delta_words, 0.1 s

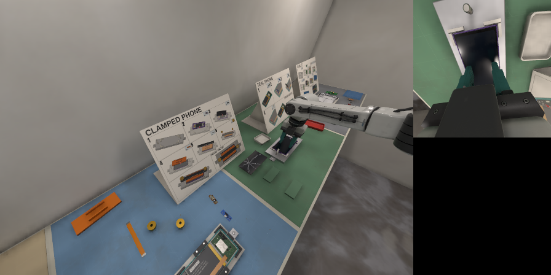R 416 507 556, 0 100 0, -69 0 72, 39. Base. Head -44 40. Camera 540, 0 65 76, 100 0 0

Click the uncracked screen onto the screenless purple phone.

R left 1 up 3 near 1 tipaway 0 B500500500
